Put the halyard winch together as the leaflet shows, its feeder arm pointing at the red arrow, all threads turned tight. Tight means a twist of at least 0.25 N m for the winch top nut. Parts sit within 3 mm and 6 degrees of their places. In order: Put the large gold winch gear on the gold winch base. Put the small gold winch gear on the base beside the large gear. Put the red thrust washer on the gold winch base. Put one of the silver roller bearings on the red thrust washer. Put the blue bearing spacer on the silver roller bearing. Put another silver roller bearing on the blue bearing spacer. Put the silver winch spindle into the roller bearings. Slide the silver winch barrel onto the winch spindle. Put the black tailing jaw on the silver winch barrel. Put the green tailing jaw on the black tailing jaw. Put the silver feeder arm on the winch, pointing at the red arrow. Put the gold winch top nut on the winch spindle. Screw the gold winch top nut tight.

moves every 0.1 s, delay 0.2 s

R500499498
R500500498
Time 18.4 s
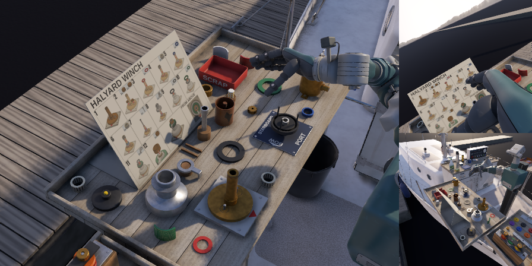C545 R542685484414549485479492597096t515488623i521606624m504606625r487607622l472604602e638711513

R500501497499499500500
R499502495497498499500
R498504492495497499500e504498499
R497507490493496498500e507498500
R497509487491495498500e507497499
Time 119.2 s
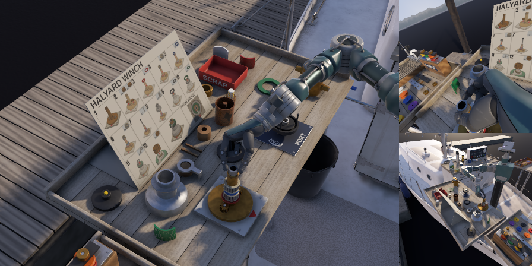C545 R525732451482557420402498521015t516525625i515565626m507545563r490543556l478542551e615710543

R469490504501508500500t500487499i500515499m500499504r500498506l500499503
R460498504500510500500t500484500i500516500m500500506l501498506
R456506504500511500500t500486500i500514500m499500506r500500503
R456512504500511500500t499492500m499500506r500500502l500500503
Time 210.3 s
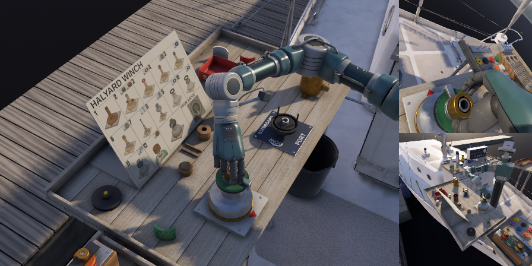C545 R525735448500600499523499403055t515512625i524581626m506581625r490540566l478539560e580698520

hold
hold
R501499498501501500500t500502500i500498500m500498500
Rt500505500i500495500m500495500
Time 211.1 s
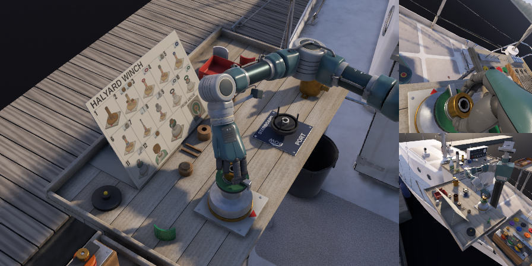C545 R525735448500600499529499404046t515515625i524576626m506576625r490540566l478539560e579698518

R502500499500500500500i500497500m500495500
Rt500508499i499497499m500497499
Rt501522496i498491498m500491497r500501498l501500498
R501500500500503500500t503534491i498484496m500486494r500500497
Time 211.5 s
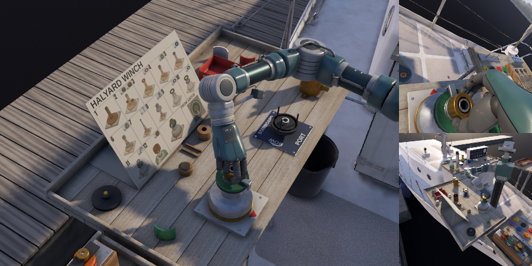C545 R525735448500600499529499404043t515515625i524573626m506572626r490540566l478539560e579699518

R501499499500512500500t503535489i498482495m500484493l501501497
R501499499500522500500t503526493i499486496m500487495r500500497e513494515
R500499499501535500500t503523495i498488497m500489496r500500497l501500498
R500499499501544500500t504525494i498487497m500488496r500500497l500500498
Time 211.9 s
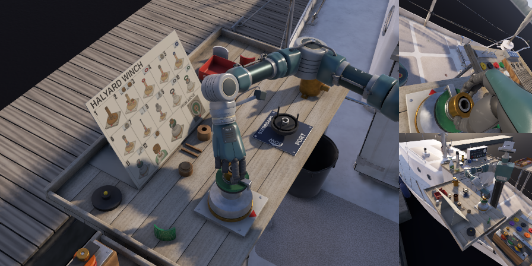C545 R525735448500600499512499401039t514518624i524572625m506572625r490540563l479540557e582698522

R501499500500547500500t504529493i498485497m499486496r500500497l500500498
R501499500500546500500t504534490i498482495m499484494l500500498e519483515
R501500499501545500500r500501497l500501498
R501500499501544500500t504533490m500483494l500501498
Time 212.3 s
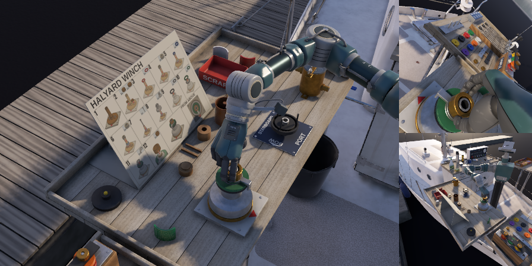C545 R525735449500600499441499419039t514518624i524573625m506572625r490540559l479540554e591692530

R501499499501544500500l500501498
R501499499501545500500e491497492
R501499499501546499500r499501499l500501499
R501499500501548499500
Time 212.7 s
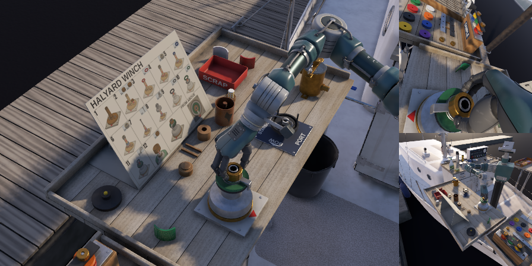C545 R525735449500600499406500465039t514518624i524572625m506572625r490541557l478541552e591687529

R501499499502549499500
R502499499502550499500r500502499e473484464
R502499500501550499500e475482461
R502499500502550499500e476485459
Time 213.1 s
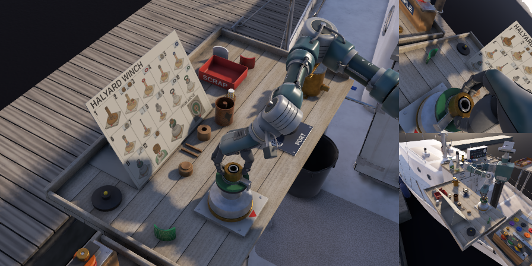C545 R525735449500600498410501544039t513518624i525572625m506572625r490543556l478542551e581683517

R502499500502547499500t508534490i497483496e481480459
R502499500501538499500e489475464
R503499500500527500500t512534490i497484496e495480475
R502498500500514500500
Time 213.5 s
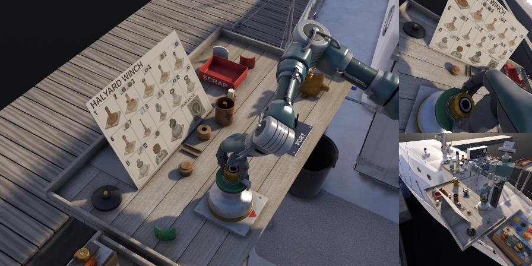C545 R525735449500600499452501588039t508518624i525571625m507573625r490543556l478542551e573674501

Rt515534490
hold
Rt516534490
Rt510521496i497490498m499490497
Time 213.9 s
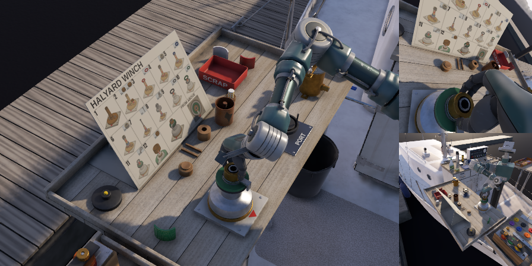C545 R525735449500600499458501591038t509518624i526571625m506572625r490543556l478542551e573671499

Rt501504500i499498500m500499500e501495497
Rt499499500i500501500m501502500
Rt499499500i500501500m501503500e502492496
R501497498t500499500i500502500m501503500
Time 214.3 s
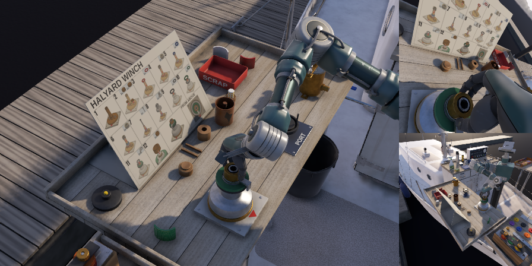C545 R525735449500600499458501591041t508516624i526572626m506572625r490543556l478542551e573670498

R501491498501501500500t501499500i500502500m500503500
R502488499501500501500t503494500i499507500m500507500r500498502l500499502
R505485499499500504500t505490500i499512500m500511500r500499504
R509484500497500507500t505489500i499513500m500513500r500498507l501498505e510489510
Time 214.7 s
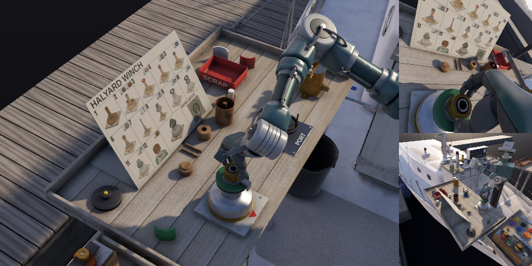C545 R525731449499600500459500591051t510512624i525578626m507579625r490542557l478541552e574667497

R514484502496500510500t504494500i499509500m500508500l500499504
R517484502494499512500r500500504l500500503
R519483502493499514500r500500502l500500502
R519482502493499515500r500500502
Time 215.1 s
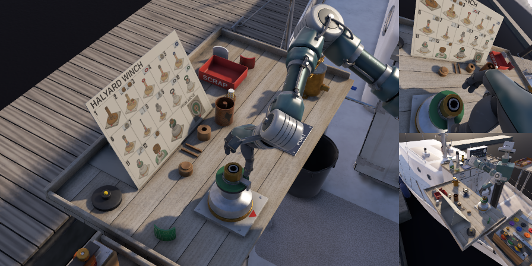C545 R531724450482598492458500591070t514504624i524589626m507589625r490541563l478540557e580663503

R519481502493499516500l501500501
R519482502492499516500r500500502l501500501
R518481501492499515500r500499501
R516482501493499514500l500499501
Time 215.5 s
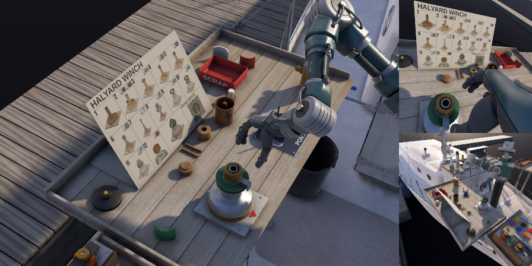C545 R537717450462591483457499590070t515504624i524589626m507589625r490541565l479540558e588661513

R514483501493499513500
R511486501494499511500l500499501e514499513
R508490500496499508500
R505495499498500505500
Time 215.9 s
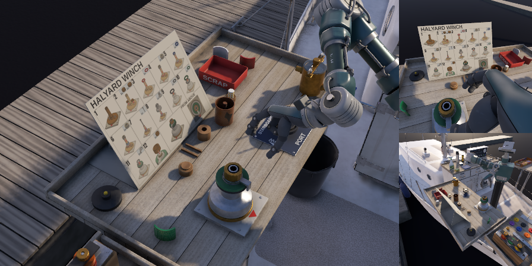C545 R542709451445579473456500590070t515504624i524589626m507589625r490540566l478539559e595660519

R503498499
hold
R501499499
hold
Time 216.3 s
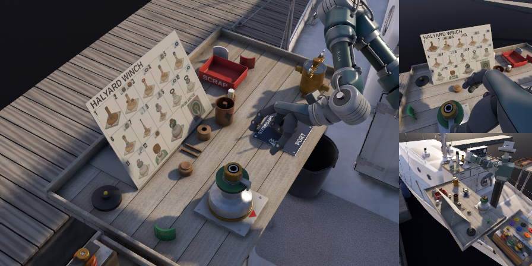C545 R543708451442576472456499590070t515504624i524589626m507589625r490540566l478539559e596660520

hold
hold
hold
hold
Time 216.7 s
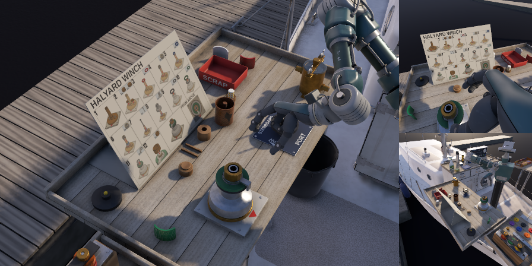C545 R543708451442576472456499590070t515504624i524589626m507589625r490540566l478539559e596660520

hold
hold
hold
hold
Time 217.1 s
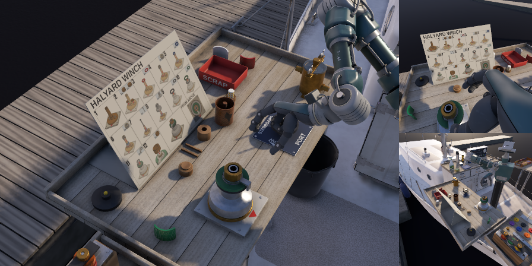C545 R543708451442576472456499590070t515504624i524589626m507589625r490540566l478539559e596660520

done
